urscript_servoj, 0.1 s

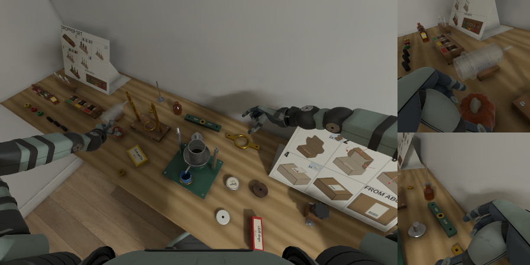R joints 117 61 44 107 12 -9 -33, 528 -185 201, -8 66 -75, 99 11 -1, 47, tips 13 -1 104, 13 80 105, 5 36 62, -8 34 55. L joints 96 57 41 87 9 31 1, 602 404 57, 51 -34 -79, -56 -83 0, 45, tips 13 1 104, 13 -77 107, 5 -37 63, -8 -34 56. Torso joints 820. Base. Head 0 54. Camera 128 0 694, 58 0 -81, 0 -100 0
servoj([2.0471, 1.0719, 0.7690, 1.8661, 0.2140, -0.1549, -0.5718]) # right
rq_move(107) # right
set_thumb([0.013, -0.001, 0.104]) # right
set_index([0.013, 0.080, 0.105]) # right
set_middle([0.005, 0.036, 0.062]) # right
set_ring([-0.008, 0.034, 0.055]) # right
servoj([1.6745, 0.9950, 0.7123, 1.5188, 0.1500, 0.5444, 0.0128]) # left
rq_move(113) # left
set_thumb([0.013, 0.001, 0.104]) # left
set_index([0.013, -0.077, 0.107]) # left
set_middle([0.005, -0.037, 0.063]) # left
set_ring([-0.008, -0.034, 0.056]) # left
set_torso([0.820])
set_base([0.000, 0.000, 0.0000])
set_head([0.0004, 0.9426])

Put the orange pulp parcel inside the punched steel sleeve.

servoj([2.0484, 1.0736, 0.7687, 1.8686, 0.2146, -0.1540, -0.5724]) # right
rq_move(106) # right
set_thumb([0.013, -0.002, 0.104]) # right
set_middle([0.005, 0.037, 0.061]) # right
servoj([1.6340, 0.9567, 0.7156, 1.4761, 0.1292, 0.5427, 0.0309]) # left
rq_move(139) # left
set_thumb([0.013, -0.008, 0.104]) # left
set_index([0.013, -0.074, 0.105]) # left
set_middle([0.005, -0.037, 0.064]) # left
set_head([0.0014, 0.9396])
